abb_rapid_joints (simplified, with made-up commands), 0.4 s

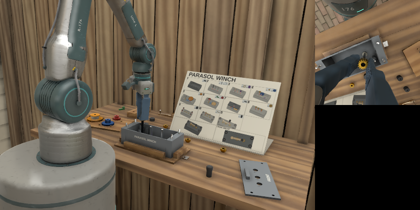R joints -6 7 137 0 35 31, 372 35 121, 1 0 -100, 44 90 1, 22. Torso joints 169. Base. Camera -350 -740 465, 70 67 -27, 70 -72 4
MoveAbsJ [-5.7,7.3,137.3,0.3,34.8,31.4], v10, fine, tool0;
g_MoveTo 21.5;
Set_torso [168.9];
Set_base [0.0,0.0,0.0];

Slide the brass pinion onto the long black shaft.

MoveAbsJ [-5.6,13.6,139.1,0.4,26.7,31.2], v150, fine, tool0;
g_MoveTo 16.7;
Set_base [0.1,0.0,0.0];
